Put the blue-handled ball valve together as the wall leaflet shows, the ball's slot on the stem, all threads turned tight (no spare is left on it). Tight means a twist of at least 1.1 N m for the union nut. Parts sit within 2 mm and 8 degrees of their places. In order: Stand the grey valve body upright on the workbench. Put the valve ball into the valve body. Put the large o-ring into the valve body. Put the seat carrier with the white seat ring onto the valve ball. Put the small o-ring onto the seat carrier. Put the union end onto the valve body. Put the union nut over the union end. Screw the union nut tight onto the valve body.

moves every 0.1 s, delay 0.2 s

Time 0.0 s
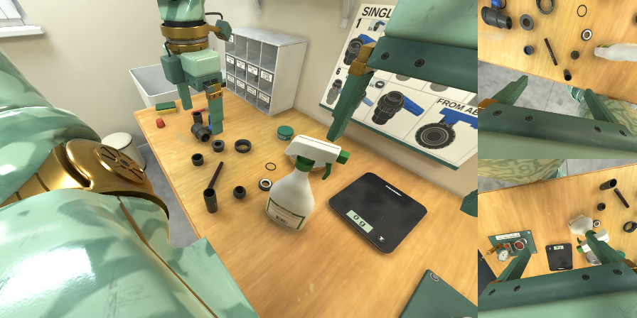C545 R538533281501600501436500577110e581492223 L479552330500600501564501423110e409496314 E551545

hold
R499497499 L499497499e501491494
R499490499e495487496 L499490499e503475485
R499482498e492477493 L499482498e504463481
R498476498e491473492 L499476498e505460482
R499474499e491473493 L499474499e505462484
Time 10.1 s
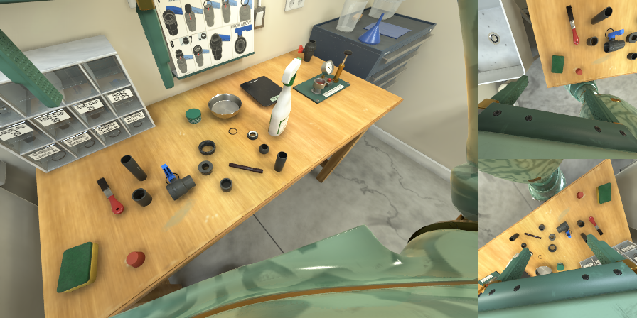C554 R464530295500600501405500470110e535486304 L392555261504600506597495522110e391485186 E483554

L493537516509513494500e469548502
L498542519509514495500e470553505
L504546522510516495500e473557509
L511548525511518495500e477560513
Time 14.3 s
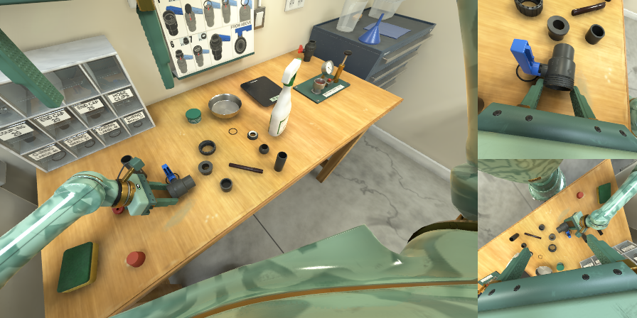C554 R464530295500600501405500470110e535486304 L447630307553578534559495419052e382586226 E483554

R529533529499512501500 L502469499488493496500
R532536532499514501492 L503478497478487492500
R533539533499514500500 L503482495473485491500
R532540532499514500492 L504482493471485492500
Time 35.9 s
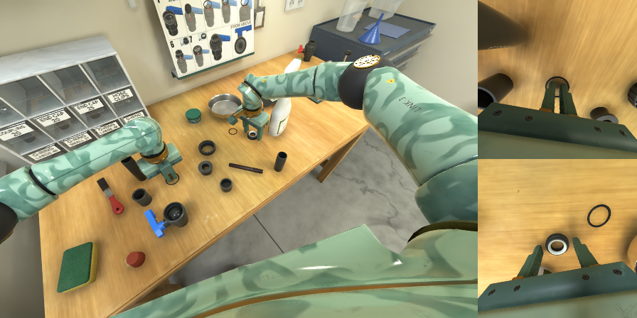C554 R515632375508599510425500566059e560548327 L441635323500600500577500564010e396570267 E483554

hold
R500500500500500500483 L500502500500499500509
hold
L500502499500500500500
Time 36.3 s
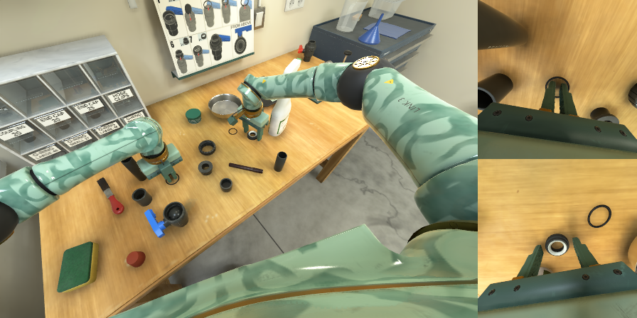C554 R514633375508599510425500566059e559548327 L441635323500600500577500564012e397570267 E483554

hold
hold
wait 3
R500483500 L500484499
R498465498500500502500 L501465498500501500500
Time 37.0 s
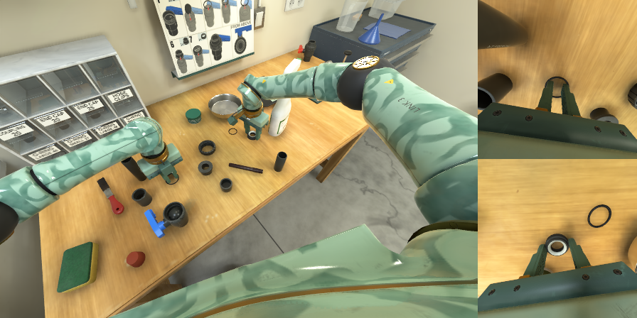C554 R514633375508599510425500566044e559548327 L441635323500600500577500564017e396570267 E483554

R487456488496498512500 L506454486500505500500
R475456476492497523500 L513453472500509500500
R468458466491496529500 L517458461500512500500
R466464459491496530500 L520466454499512500500e488482496
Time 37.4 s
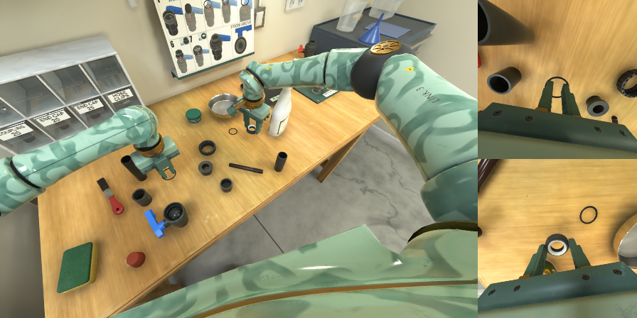C554 R510618372496600506424493565044e569540326 L443620319500600500579500561017e392560267 E483554

R467472452490496530500 L521477448499512500500e493488497
R471478449491496530500 L521488447499512501500e496491499
R479486454492497526500 L518501456499510501500e500501500
R488494463494498520500 L513511468499507500500
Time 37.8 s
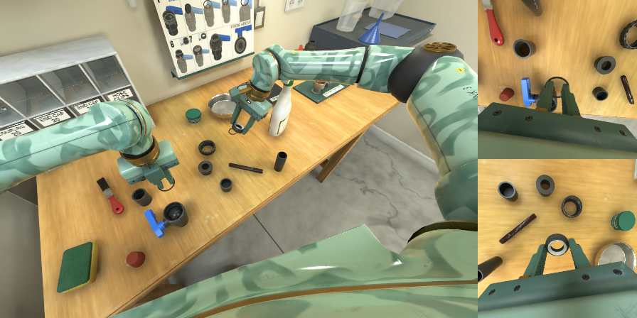C554 R496605353454589492429469563044e585545322 L452607299500600501589499546017e388554266 E483554

R493499479496499512500 L506510483499504499500
R497499492
L500500499
R500500499
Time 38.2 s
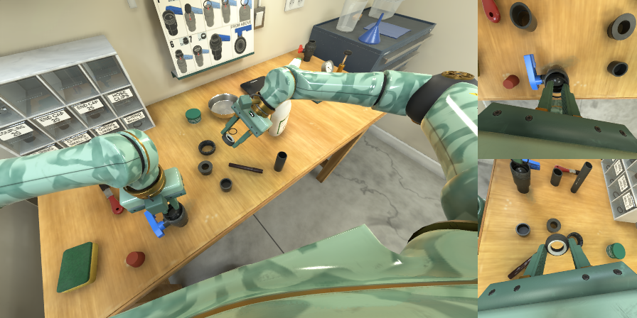C554 R491602341435575485436457563044e592551318 L456610288500600501593500538017e388557265 E483554

hold
hold
hold
L500505499500500501500
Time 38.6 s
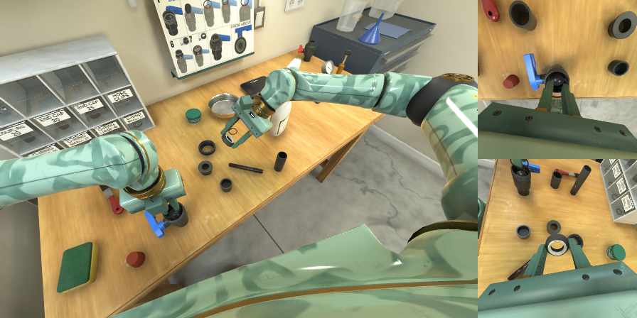C554 R491602340435574484436457564044e592551318 L457610288500600500593500538017e388557265 E483554

L500511499
L500510500
L500507500
L500507499
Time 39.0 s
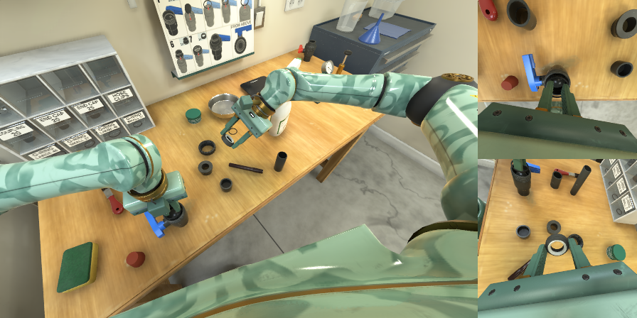C554 R491602340435574484436457564044e592551318 L456613288500600500593500538017e388559265 E483554

L500507499
L500505500
L500503500
L500502499
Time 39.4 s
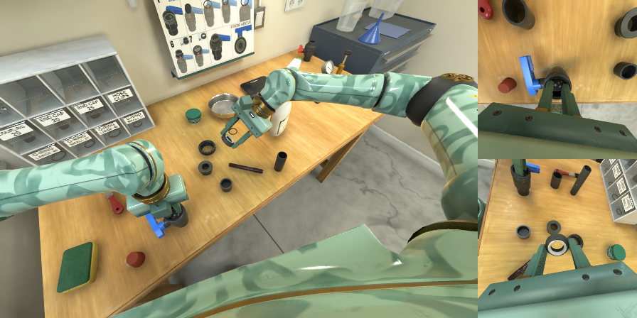C554 R491602340435574484436457564044e592551318 L456616288499600500593500538017e388561264 E483554

hold
hold
L500499500
hold
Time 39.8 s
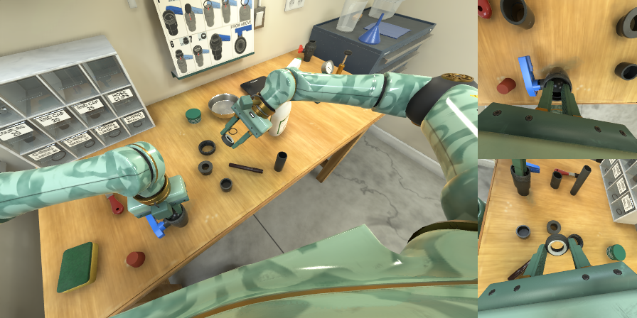C554 R491602340435574484436457564044e592551318 L456617287500600500593500538017e388562264 E483554

hold
hold
L500500500500500500496
hold
hold
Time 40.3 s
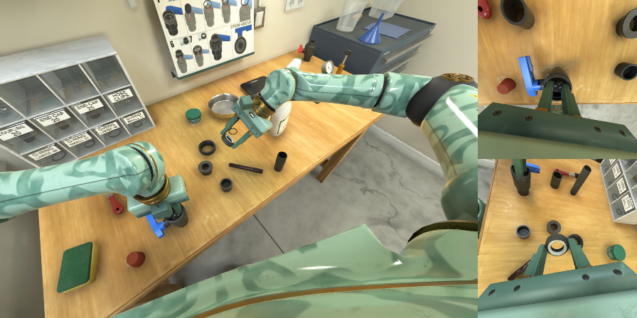C554 R491602340435574484436457564044e592551318 L456617288500600500593500538017e388562264 E483554

hold
R496494499495503502500 L500490499
R490483498486508504500 L500474499
R484474496478513506500 L499464501502497493512e487483493
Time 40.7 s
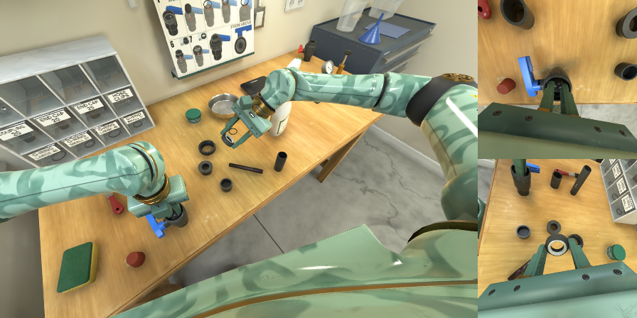C554 R491602340434574484436457564044e592551318 L456617288500600500593500538013e388562264 E483554

R480469494473516508500 L496462504506491479500
R477467491469516508500 L491465507507486469512
R477466489467514507500 L485466511507485465500
R478467487467512506500e493505502 L484466515506485464512
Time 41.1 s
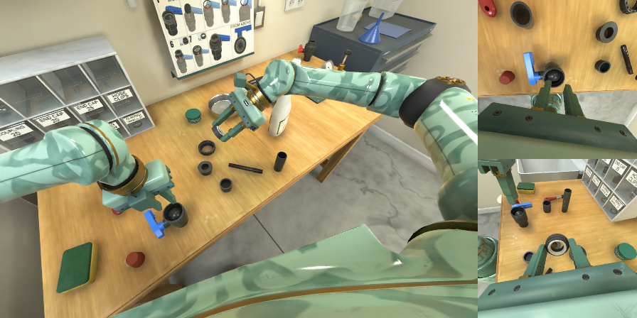C554 R484591338424559475455479587044e590553319 L455602289520598507587480545037e382557258 E483554

R480469484466510506500e494506501 L485465517504486463500
R482472478465509505500 L492464521503488463510
R484476472465507504500 L502464525502489462500
R488484468465505504500 L516469525501490462500
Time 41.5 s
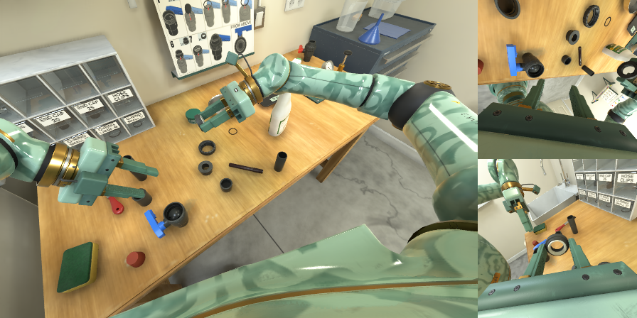C554 R474577332414537465472523593044e587555320 L449587296564574522553437558059e369559231 E483554

R493494466464503504500 L528476522499492461500
R499501468467501503500 L532483517498494464500
R503505474473499502500 L528489513499496470500
R503505482482499501500 L519494508499497480500
